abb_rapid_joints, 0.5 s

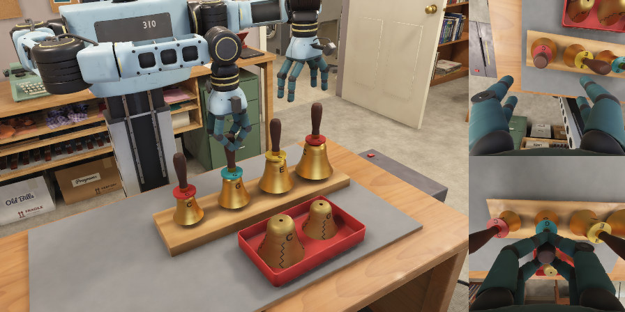R joints 90 -3 -89 76 -90 91 167, 431 100 217, -1 0 -100, -4 100 0, 0, tips 20 -4 128, 19 5 129, -19 4 129, -19 -5 129. L joints 89 80 -75 120 -83 102 -43, 391 334 283, 0 0 -100, 12 -99 0, 99, tips 18 57 132, 19 -58 132, -19 -57 131, -19 58 132. Torso joints 703. Base. Camera 1104 -212 599, -79 37 -49, 46 88 -6
T_ROB_R: MoveAbsJ [89.9,-2.6,-88.7,76.1,-90.0,91.1,166.6], vmax, fine, tool0;
T_ROB_R: g_MoveTo 0.0;
T_ROB_R: Set_thumb [19.7,-4.3,128.0];
T_ROB_R: Set_index [18.6,5.2,129.3];
T_ROB_R: Set_middle [-18.6,4.2,129.2];
T_ROB_R: Set_ring [-18.6,-5.4,129.2];
T_ROB_L: MoveAbsJ [89.0,80.4,-75.0,119.7,-83.2,102.0,-42.9], vmax, fine, tool0;
T_ROB_L: g_MoveTo 99.3;
T_ROB_L: Set_thumb [18.5,57.4,131.8];
T_ROB_L: Set_index [18.6,-58.1,131.6];
T_ROB_L: Set_middle [-18.6,-57.2,131.4];
T_ROB_L: Set_ring [-18.6,58.1,131.8];
Set_torso [703.1];
Set_base [0.0,0.0,0.0];

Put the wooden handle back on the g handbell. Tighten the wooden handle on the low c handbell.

T_ROB_R: MoveAbsJ [89.2,-2.7,-88.5,76.1,-90.8,91.2,112.6], vmax, fine, tool0;
T_ROB_R: g_MoveTo 32.3;
T_ROB_R: Set_thumb [18.8,-23.2,131.4];
T_ROB_R: Set_index [18.6,23.6,131.3];
T_ROB_R: Set_middle [-18.6,23.5,131.2];
T_ROB_R: Set_ring [-18.6,-24.4,131.2];
T_ROB_L: MoveAbsJ [88.6,79.1,-74.3,117.2,-83.7,102.5,14.5], vmax, fine, tool0;
T_ROB_L: g_MoveTo 62.8;
T_ROB_L: Set_thumb [18.5,37.7,131.3];
T_ROB_L: Set_index [18.6,-37.5,131.1];
T_ROB_L: Set_middle [-18.6,-35.3,130.9];
T_ROB_L: Set_ring [-18.6,38.8,131.3];
Set_torso [706.5];
